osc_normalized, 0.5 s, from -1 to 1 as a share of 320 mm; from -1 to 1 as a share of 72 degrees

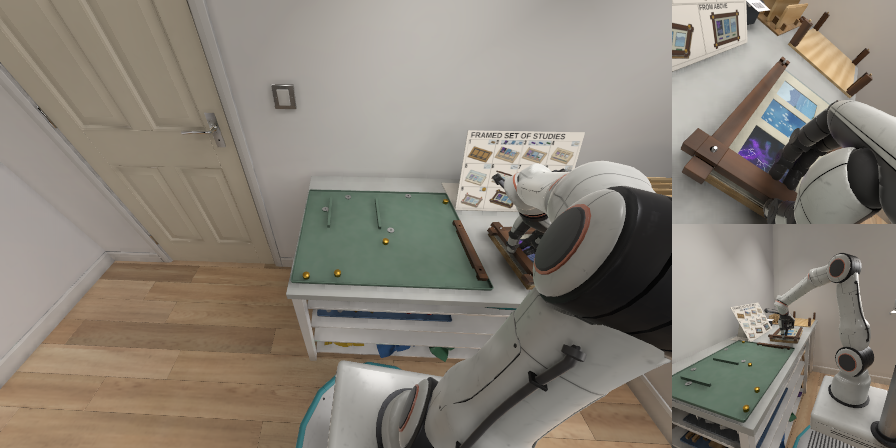R 541 -336 59, 1 -2 -100, 21 -98 2, 19, tips 21 46 176, 33 87 178, 9 87 177, -14 61 80, -31 60 73. Base. Camera 21 168 609, 70 10 -71, 15 -99 0

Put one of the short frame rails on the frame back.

[-0.001, 0.010, -0.010, 0.000, 0.000, 0.000, 0.93, 0.000, 0.000, 0.000, 0.000, 0.000, 0.000, 0.000, 0.000, 0.000, 0.000, 0.000, 0.000, 0.000, 0.000, 0.000, 0.000, 0.000, 0.000]
